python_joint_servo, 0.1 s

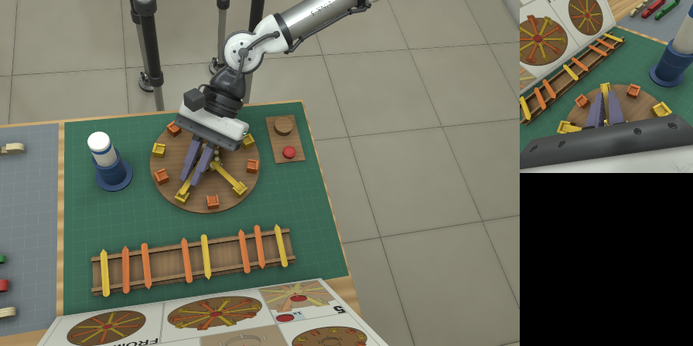R joints -50 99 110 135 151 38 -73, 686 -199 43, 55 -55 -62, -71 -70 -1, 9. Torso joints 570. Camera 980 -266 694, -36 25 -90, 35 93 12
arm.servo_j([-0.880, 1.726, 1.925, 2.349, 2.638, 0.662, -1.271])
arm.gripper.move(0.009)
torso.move(0.570)

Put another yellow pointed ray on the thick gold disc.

arm.servo_j([-0.878, 1.719, 1.929, 2.346, 2.644, 0.664, -1.270])
arm.gripper.move(0.006)
